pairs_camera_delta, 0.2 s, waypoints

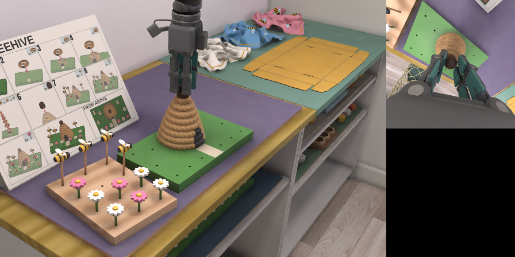R -23 -107 1144, -5 87 49, 30 -45 84, 26. Camera 1414, 5 -87 -49

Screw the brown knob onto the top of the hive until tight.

position x=+2 y=+4 z=+1 rotation rx=-0.1 ry=+0.2 rz=-0.5 grip=+10
